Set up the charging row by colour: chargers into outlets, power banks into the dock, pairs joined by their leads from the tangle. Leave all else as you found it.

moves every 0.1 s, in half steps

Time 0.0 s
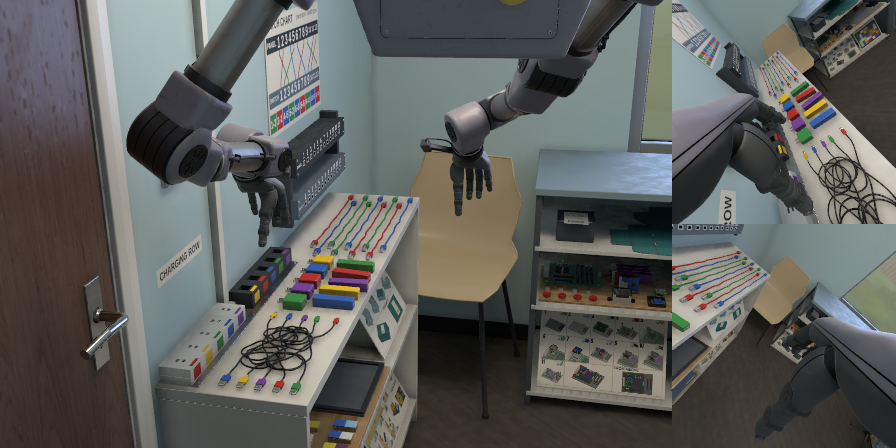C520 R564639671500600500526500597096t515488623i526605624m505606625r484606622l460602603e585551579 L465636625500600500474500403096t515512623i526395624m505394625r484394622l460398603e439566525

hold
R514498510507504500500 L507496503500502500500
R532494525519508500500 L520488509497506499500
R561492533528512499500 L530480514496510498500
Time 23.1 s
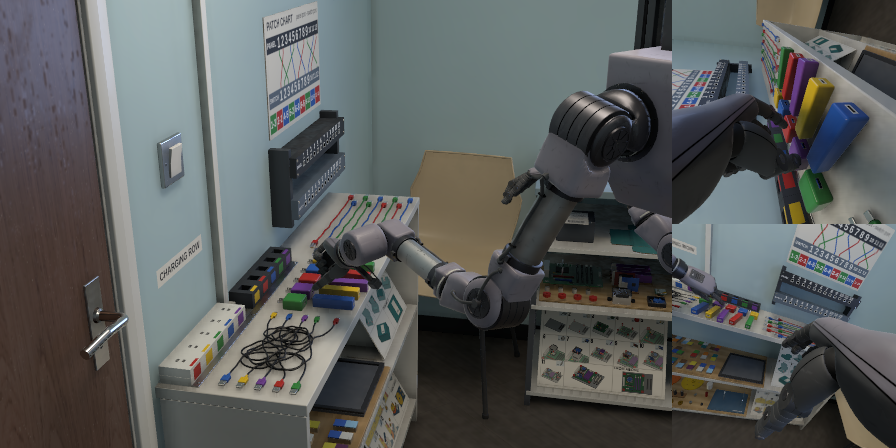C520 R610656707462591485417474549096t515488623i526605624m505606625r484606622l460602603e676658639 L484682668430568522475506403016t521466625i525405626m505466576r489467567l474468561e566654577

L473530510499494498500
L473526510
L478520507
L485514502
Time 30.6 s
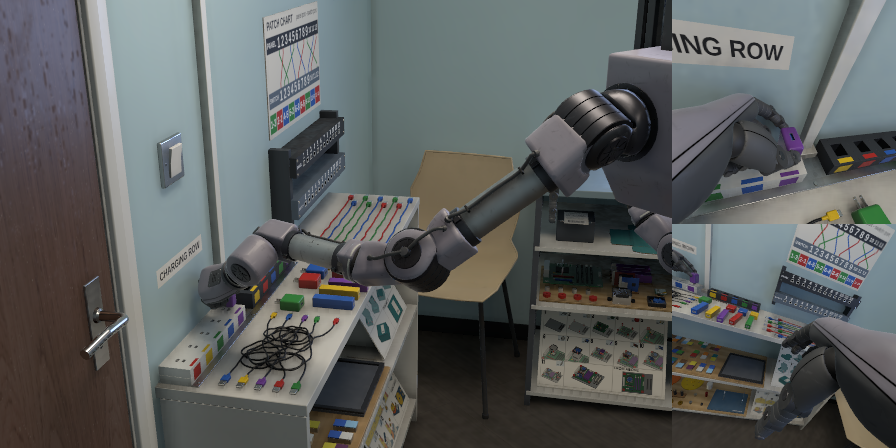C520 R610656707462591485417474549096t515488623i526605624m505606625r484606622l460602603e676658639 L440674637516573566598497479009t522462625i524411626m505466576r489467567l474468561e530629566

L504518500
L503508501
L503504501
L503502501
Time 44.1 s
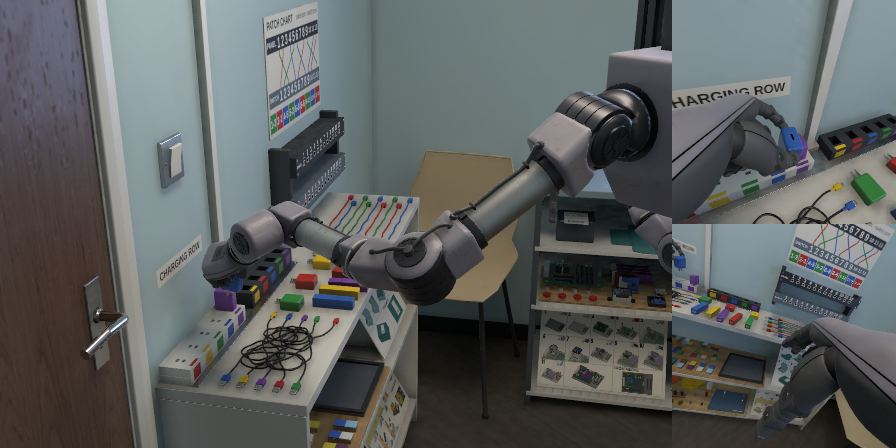C520 R610656707462591485417474549096t515488623i526605624m505606625r484606622l460602603e676658639 L446659625517580558594504466009t521462625i524411625m505466576r489467567l474468561e529623543

L459548483512480481500
L460542497507488489500
L468536509
L483520511499500498500
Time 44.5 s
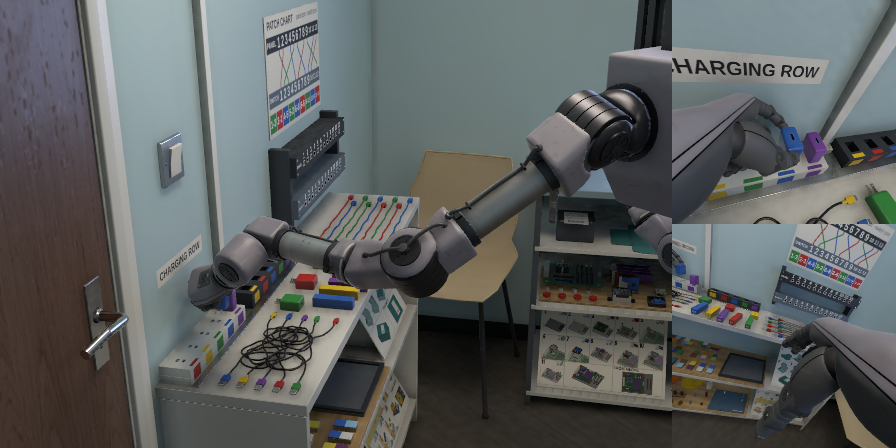C520 R610656707462591485417474549096t515488623i526605624m505606625r484606622l460602603e676658639 L437669623519573566597495477009t521462625i524411625m505466576r489467567l474468561e527624554

hold
hold
hold
L498506497
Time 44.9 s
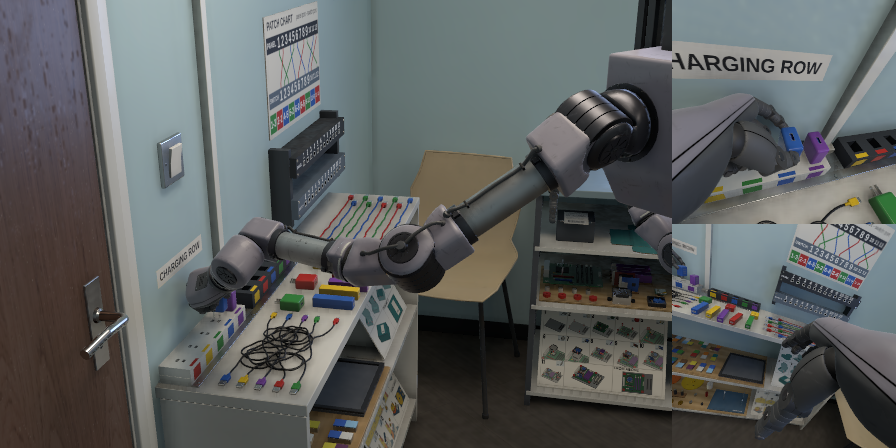C520 R610656707462591485417474549096t515488623i526605624m505606625r484606622l460602603e676658639 L437670624520573565597494477009t521462625i524411625m505466576r489467567l474468561e527624556

L495510496501500502500
L498510497
L500508500
L500508500
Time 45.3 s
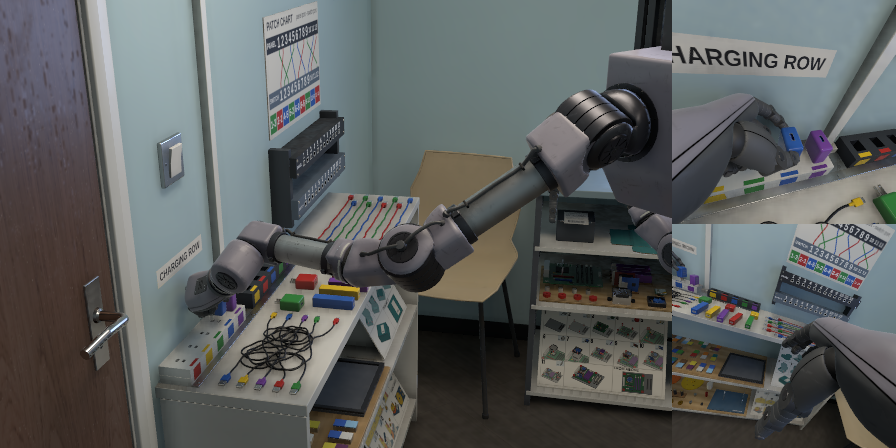C520 R610656707462591485417474549096t515488623i526605624m505606625r484606622l460602603e676658639 L436672623519573565597495477009t521462625i524411625m505466576r489467567l474468561e527624557

L498506501
L498506501
L498506501
L498504501
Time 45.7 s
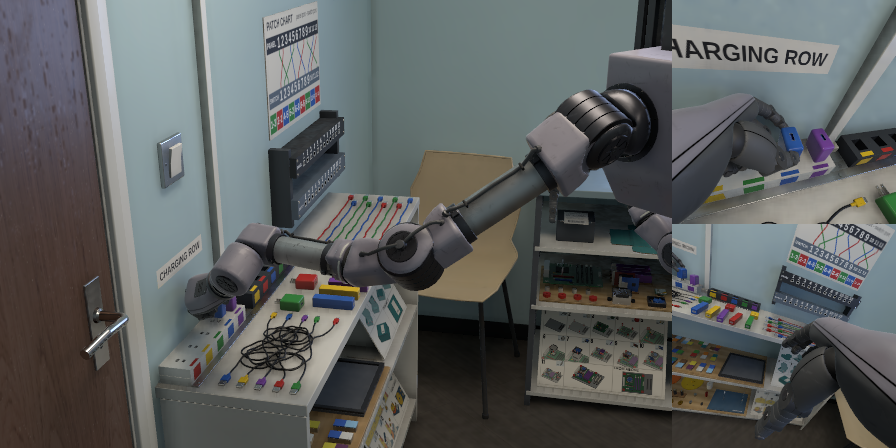C520 R610656707462591485417474549096t515488623i526605624m505606625r484606622l460602603e676658639 L436673623519573565597495477009t521462625i524411625m505466576r489467567l474468561e526624558

L500506500
hold
hold
hold
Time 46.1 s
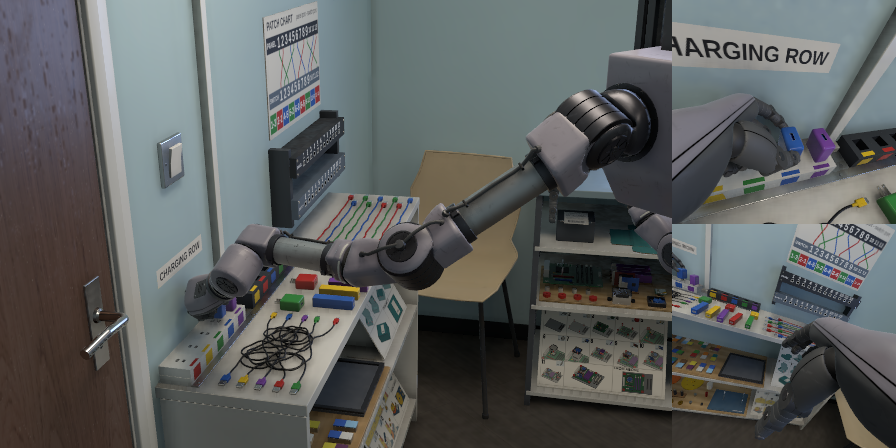C520 R610656707462591485417474549096t515488623i526605624m505606625r484606622l460602603e676658639 L436673623519573565597495477009t522462625i524411625m505466576r489467567l474468561e527624558

L500508500
L502512499
L503516501
L503518501t501476490
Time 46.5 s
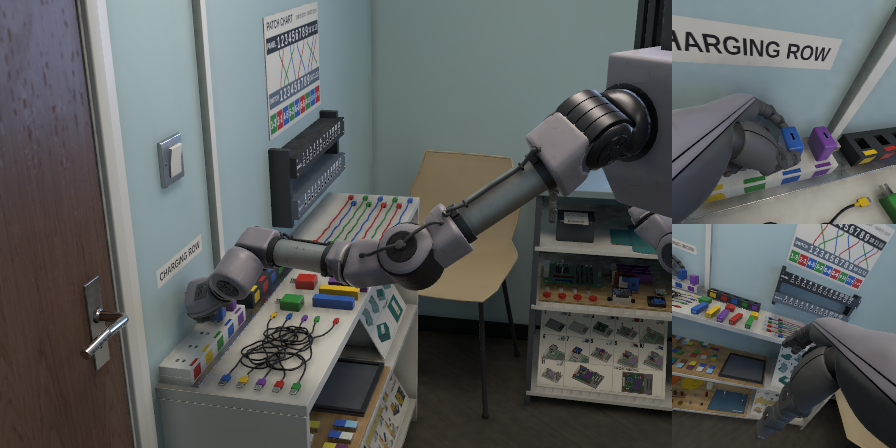C520 R610656707462591485417474549096t515488623i526605624m505606625r484606622l460602603e676658639 L436675623519573566597496477009t522462625i524411625m505466576r489467567l474468561e527625559

L503510501t500476490
L502502499t498475490
Lt497475490
hold
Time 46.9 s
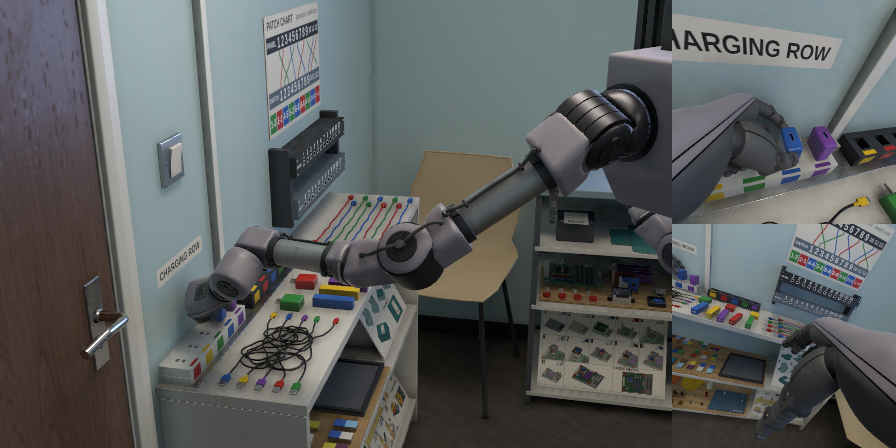C520 R610656707462591485417474549096t515488623i526605624m505606625r484606622l460602603e676658639 L436675623519573566597495477009t519462625i524412625m505466576r489467567l474468561e527624559

Lt501475489
hold
Lt504498499i500498501
Lt505513500i501488499
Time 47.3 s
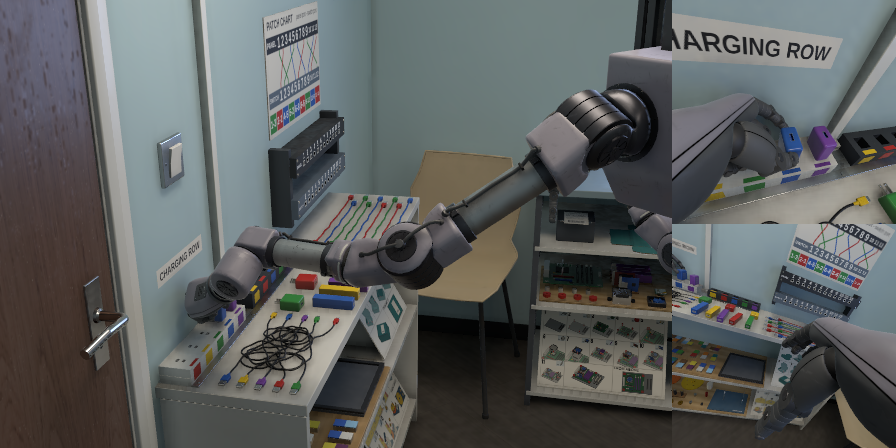C520 R610656707462591485417474549096t515488623i526605624m505606625r484606622l460602603e676658639 L436675623519573565597495477011t520463625i524409626m505466576r489467567l474468561e526624559

Lt506519500i501486498
Lt503518501i502485497
Lt498501501i501485497
Lt496492500
